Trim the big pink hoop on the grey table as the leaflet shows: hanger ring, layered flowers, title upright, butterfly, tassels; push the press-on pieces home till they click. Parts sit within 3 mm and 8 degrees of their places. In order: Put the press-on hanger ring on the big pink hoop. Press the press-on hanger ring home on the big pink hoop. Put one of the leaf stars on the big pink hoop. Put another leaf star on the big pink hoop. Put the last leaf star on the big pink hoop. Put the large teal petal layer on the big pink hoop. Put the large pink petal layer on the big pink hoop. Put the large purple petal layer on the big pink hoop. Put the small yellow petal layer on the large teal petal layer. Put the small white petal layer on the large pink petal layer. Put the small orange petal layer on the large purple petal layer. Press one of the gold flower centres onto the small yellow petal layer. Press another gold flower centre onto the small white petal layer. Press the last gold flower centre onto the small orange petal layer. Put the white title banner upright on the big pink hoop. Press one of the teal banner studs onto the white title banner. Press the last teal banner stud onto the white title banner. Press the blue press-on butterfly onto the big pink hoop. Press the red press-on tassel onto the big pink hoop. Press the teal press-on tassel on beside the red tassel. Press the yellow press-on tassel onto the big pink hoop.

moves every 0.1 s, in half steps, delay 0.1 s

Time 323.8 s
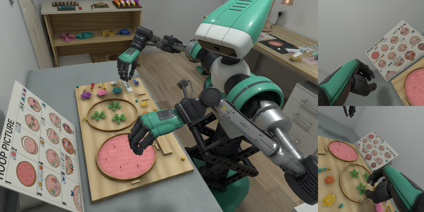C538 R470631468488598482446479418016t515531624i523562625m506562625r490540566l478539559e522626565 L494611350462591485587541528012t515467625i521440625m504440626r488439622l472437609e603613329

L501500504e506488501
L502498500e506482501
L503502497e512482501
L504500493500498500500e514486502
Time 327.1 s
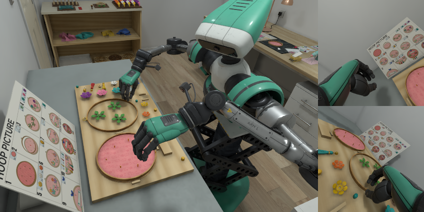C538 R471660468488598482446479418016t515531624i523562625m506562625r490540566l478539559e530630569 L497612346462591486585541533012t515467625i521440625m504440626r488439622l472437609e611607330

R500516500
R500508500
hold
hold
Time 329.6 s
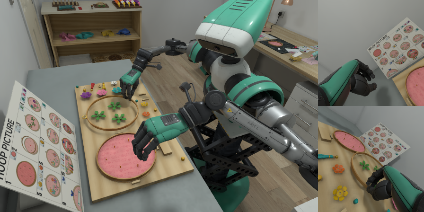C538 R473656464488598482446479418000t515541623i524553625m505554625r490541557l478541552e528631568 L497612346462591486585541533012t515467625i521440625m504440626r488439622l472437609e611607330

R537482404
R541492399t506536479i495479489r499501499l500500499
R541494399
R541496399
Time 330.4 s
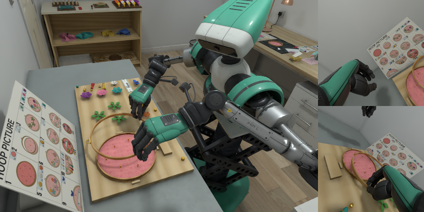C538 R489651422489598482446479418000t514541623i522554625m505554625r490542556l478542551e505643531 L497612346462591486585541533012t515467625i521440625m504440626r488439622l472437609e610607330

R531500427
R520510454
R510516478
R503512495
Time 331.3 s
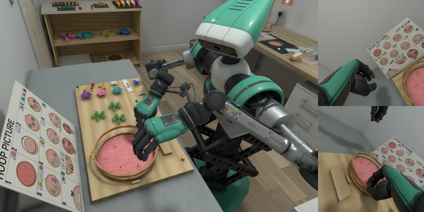C538 R495654408488598482446479418000t514541623i522554625m505554625r490542556l478542551e502643515 L497612346462591486585541533012t515467625i521440625m504440626r488439622l472437609e611607330

R494520500497494497500t505535480m500481489r500501500 L465534514502504492500
R494524500497496497500 L443556520503508486500
R498520501 L428570525504510483500
R501512502 L420578529505510481500
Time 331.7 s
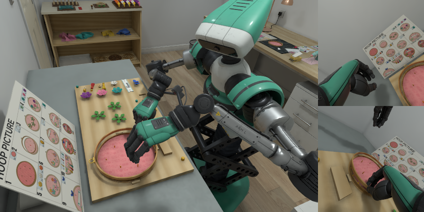C538 R494657408490598480448478417000t514541623i522554625m505554625r490543556l478542551e503645517 L490619348467594488588535531012t515467625i521440625m504440626r488439622l472437609e601611329

R505506505 L422578529504510483500e400544509
R505506505 L422578529504510483500e409538516
R503510505 L422574529504510483500
R500510502 L429570527504508485500
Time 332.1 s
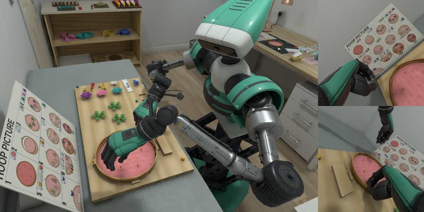C538 R495659408491598480448478417000t514541623i522554625m505554625r490543556l478542551e504646519 L474636354480598494595521525012t515467625i521440625m504440626r488439622l472437609e580622330

R500508500498500501500e506512501 L438562523502506486500
Re506510501 L455544515502506490500
L471526509501504496500
L487510503
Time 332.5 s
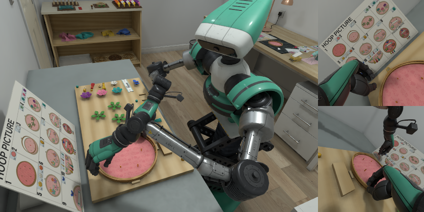C538 R494661409490597479448477417000t514541623i522554625m505554625r490543556l478542551e505648519 L461649359491600498598509520012t515467625i521440625m504440626r488439622l472437609e565628336

L498504501500500500500
hold
hold
hold
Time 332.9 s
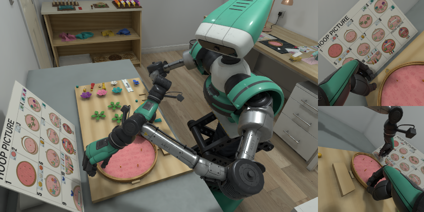C538 R495661409490597479449477417000t514541623i522554625m505554625r490543556l478542551e505648519 L459651360492600498598508520012t515467625i521440625m504440626r488439622l472437609e564628336

hold
R500500500t503527486i497483492m500485491
Rt501510497i499494498m500495498
Rt500499500i500501500m501500500
Ri500502500m502501500
Rt500499500i500502500m501502500
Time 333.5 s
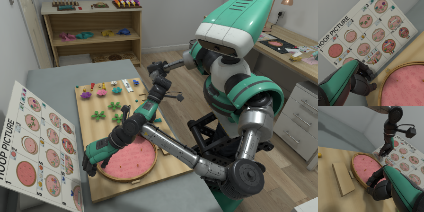C538 R495661409490597479449477417001t514539624i523555626m505555625r490543556l478542551e505648519 L459651360492600498598509520012t515467625i521440625m504440626r488439622l472437609e564628336

Rt500499500i499502500m500502500
Rt500495500i500505500m500505500r500499501l500499501
Rt501494500m500505500r500500503
Rt501496500i501503500m501504500r500499504l500499504
Ri501501500r500497504l501499503
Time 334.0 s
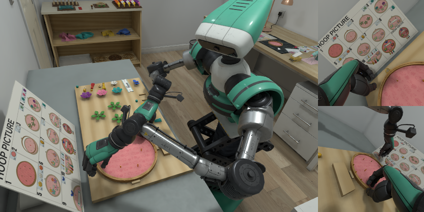C538 R495661409490597479449477417010t514534624i522560625m505560625r490542557l478541551e505648519 L459651360492600498598509520012t515467625i521440625m504440626r488439622l472437609e564628336

R500498500t500499501r500498506l501499506
R499488498504500499500
R496480493507502496500l501500504
R493484488512504495500r500500502
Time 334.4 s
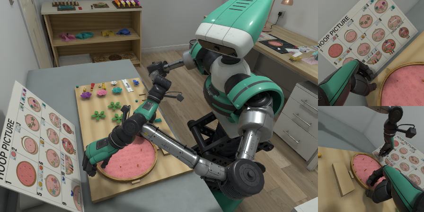C538 R494660409490598480448478417014t515532624i523561625m506561625r490540564l478539557e504647518 L459651360492600498598509520012t515467625i521440625m504440626r488439622l472437609e564628336

R490494483516504494500
R491498485516504494500
R496498491512502495500
R499498496
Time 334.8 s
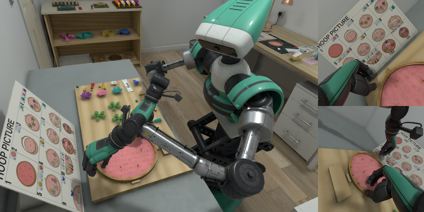C538 R493659406494599490445489417014t515532625i523561625m506561625r490540566l479540559e502643511 L459651359492600498598509520012t515467625i521440625m504440626r488439622l472437609e564628336

hold
hold
hold
hold
R500502502 L502516500
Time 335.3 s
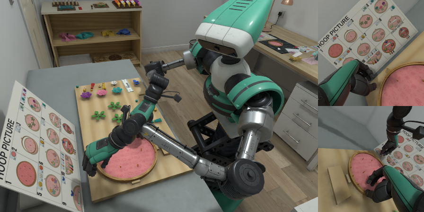C538 R493658405495600493445491417014t515532625i523561625m506561625r490540566l479540559e501642509 L459651360492600498598509520012t515467625i521440625m504440626r488439622l472437609e564628336

R500504502500502500500 L502530499
R500504500 L500534498
R500504500 L500528498
R500508500 L500522500
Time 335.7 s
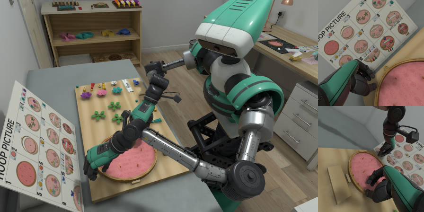C538 R492659405495600493444491417014t515532625i523561625m506561625r490540566l479540559e501642509 L459656359492600498598508520012t515467625i521440625m504440626r488439622l472437609e565630336

R500514500 L502518500
R500514500 L502514500
R500516500 L500516500
R498518500t501500500 L498518500t500501500
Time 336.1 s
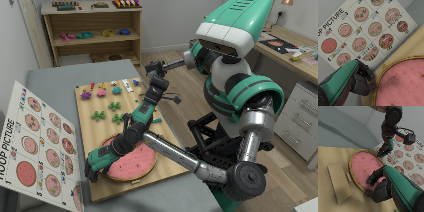C538 R493661406495600493444491417013t514533624i523561625m506561625r490540566l479540559e502643510 L460659359491600498598509520010t515465624i521440625m504440626r488439622l472437609e566631336

R496518499 L498520500t501502500
R497518497t502499500
R497516497 L497516497
R497508497 L497508497t501503501
R497496497t502498501 L496498499t501504501
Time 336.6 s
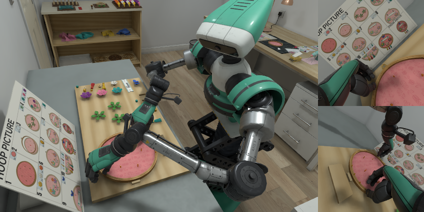C538 R493661406495600493444491417013t514533624i523561625m506561625r490540566l479540559e502643510 L460659359491600498598509520010t514465624i521440625m504440626r488439622l472437609e566631336

R497480497t502498501 L496482499t501504501
R500466498e496490491 L498466500
R502456500e497486489 L502454500t500500501
R504458501t499501500 L503458503t499499500
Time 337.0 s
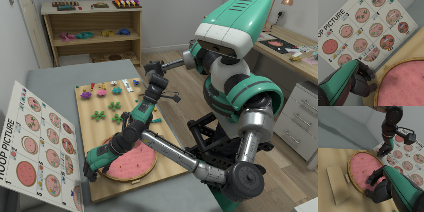C538 R492658405495600493444492417015t516531625i523561625m506561625r490540566l479540559e501642509 L459656359492600498598508520014t516468624i521440625m504440626r488439622l472437609e565630336

R500474500 L500472500t499498500
R500492500
hold
hold
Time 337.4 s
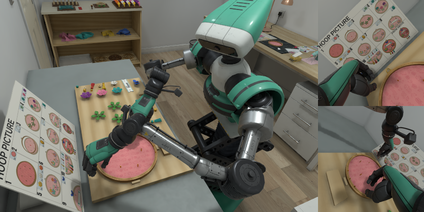C538 R492652406495600493444491417014t515532625i523561625m506561625r490540566l479540559e500639507 L459650359492600498598509520012t515467625i521440625m504440626r488439622l472437609e564628337

hold
Ri500501500
Rt499495501i500507502m500497497
Rt499482502i498521503m499486485
Rt500467501i497534501m499482468
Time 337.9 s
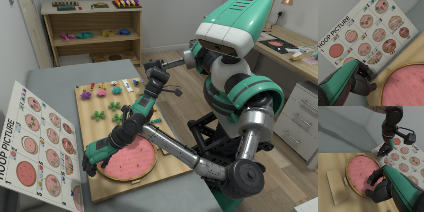C538 R492652406495600493444491417015t515531625i523563626m506561625r490540566l479540559e500639507 L459650359492600498598509520012t515467625i521440625m504440626r488439622l472437609e564628336

Rt501463498i494535497m500489460
Rt501473496i494523495m501497470
Ri495510497m501499485
Rm500499493
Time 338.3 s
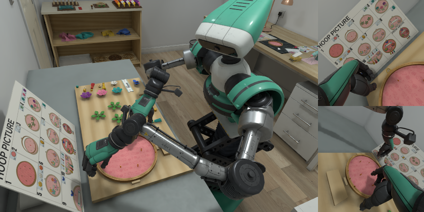C538 R492652406495600493444491417064t515493625i518601626m506544582r490540566l479540559e500639507 L459650359492600498598509520012t515467625i521440625m504440626r488439622l472437609e564628336

Ri499503499m500500495
hold
R492500508500502500500t500510501i500490501 L502488500
R480502522500504500500t500515501i500488502 L502468500
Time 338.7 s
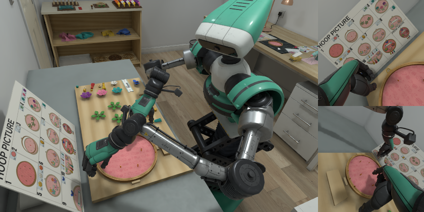C538 R492652406495600493444491417071t515488623i515606624m506544574r490540566l479540559e500639507 L459650359492600498598509520012t515467625i521440625m504440626r488439622l472437609e564628336

R463506540502510499500t500516497i500489501 L513442497500506502500
R443508560503514497500t500513491i500490494 L535422491501512504500e525470482
R430508573503518497500t501513483i500488488 L558412482501516504500e550468474
R427510576505518497500i500488483 L572416477501520504500e563468473
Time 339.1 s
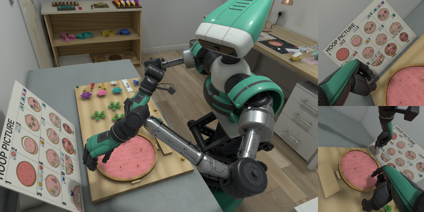C538 R485653414496600494439493421045t515507621i515590625m506544574r490540566l479540559e500639514 L462639358490599499598510516012t515467625i521440625m504440626r488439622l472437609e566625335

R427510574505518495500t501510491i501490488 L579422475500524506500
R429512575505518495500t500511497i501490494 L581426473502526507500
R432510571505518497500t500507500i501496499 L581424473502526507500
R440512563505516497500t500505499i501495498m500500499r500500499l500500499 L581424473503526505500
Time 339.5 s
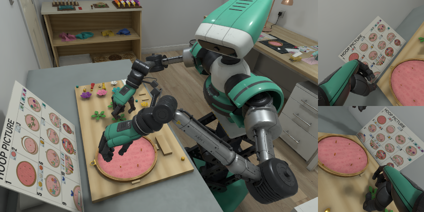C538 R469656430499600498429498430024t517520607i516575608m506544574r490540566l479540559e502639526 L478622353485599501599515499012t515467625i521440625m504440626r488439622l472437609e581618330

R455516546502510499500t500497500i501498500m500499500r500500501l500499500 L581426473503524505500
R475520525t500499500i500496500m500500501 L581426473502524507500
R491516510500502500500m500500501r500500501l500500501 L581426473502526507500
R500508502t500503499i500497499 L581424473503526505500
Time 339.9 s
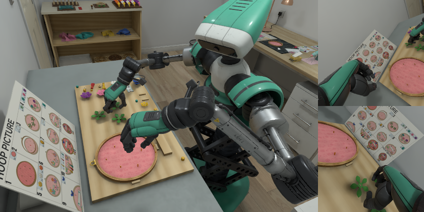C538 R459659440500600499424500435019t517522606i517570607m506543574r490540566l479539559e504638532 L495607348480598505596520482012t515467625i521440625m504440626r488439622l472437609e595612328

Rt501512496i502488495m500500497r500500497l500501498 L577428474501524504500
Rt500501500i500499500m500500499r500500499l501500500 L568438476501520504500
Rt501507498i501494498m500500498r500500498l501500499 L554452483501516504500
Rt500496502i499506503m500500502r500500501l500500501 L536466489501512502500
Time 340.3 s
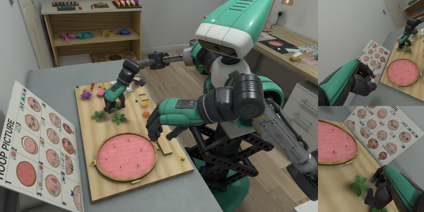C538 R459660440500600500423500436008t517530604i518562605m506543573r490540565l478539558e504639532 L511592343477597509591524466012t515467625i521440625m504440626r488439622l472437609e603609329

Rl500500501 L520480493502508500500
hold
L502498500
hold
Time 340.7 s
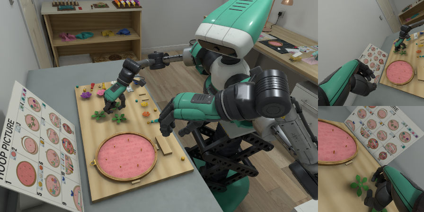C538 R459660440500600500423500436014t517527606i517567608m506543574r490540566l479539559e504639532 L517587341476597511588526461012t515467625i521440625m504440626r488439622l472437609e604608329

hold
hold
R500512502e505510497
R500522502500502500500
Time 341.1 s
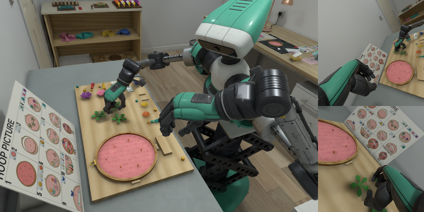C538 R459660440500600500423500436014t517526606i517568608m506543574r490540566l479539560e504639532 L517587342476597511588526461012t515467625i521440625m504440626r488439622l472437609e603609329

R500526502
R500524500
R500518500
R500510500
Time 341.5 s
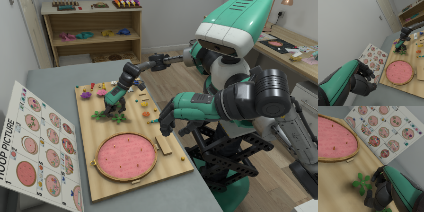C538 R459666440500600500423500437014t517526606i517568608m506543574r490540566l479539560e505641533 L517587342476597511588526461012t515467625i521440625m504440626r488439622l472437609e604608329

R500504500
hold
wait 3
Rt500505500i500495500
hold
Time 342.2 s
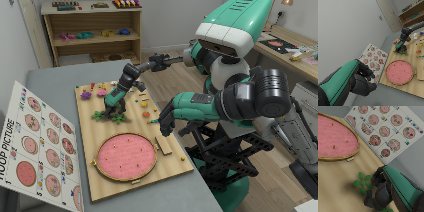C538 R459667440500600500423500437014t517526606i517568608m506543574r490540566l479539560e505642533 L517587342476597511588526461012t515467625i521440625m504440626r488439622l472437609e604608329

Ri500495500
Ri501495500
Rt500501500i501495500
Rt501502500i501495500
